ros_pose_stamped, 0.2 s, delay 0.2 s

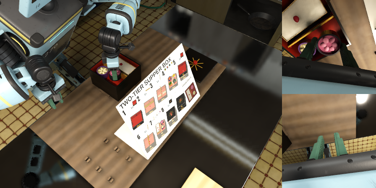R 358 -289 188, 0 1 -100, -17 -99 -1, 26. L 459 -19 158, 0 1 -100, 57 -82 -1, 57. Base. Camera 916 -600 1000, -28 51 -81, 88 48 0
right_pose: {position: {x: 0.3576, y: -0.2888, z: 0.1876}, orientation: {x: -0.996, y: 0.086, z: 0.002, w: 0.004}}
right_gripper: {position: 0.0260}
left_pose: {position: {x: 0.4592, y: -0.0186, z: 0.1576}, orientation: {x: -0.955, y: -0.296, z: -0.001, w: 0.004}}
left_gripper: {position: 0.0566}
base: {forward: 0.0000, left: 0.0000, turn_left: 0.000}

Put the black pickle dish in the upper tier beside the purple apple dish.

left_pose: {position: {x: 0.4585, y: -0.0181, z: 0.1147}, orientation: {x: -0.954, y: -0.299, z: -0.003, w: 0.005}}
left_gripper: {position: 0.0467}
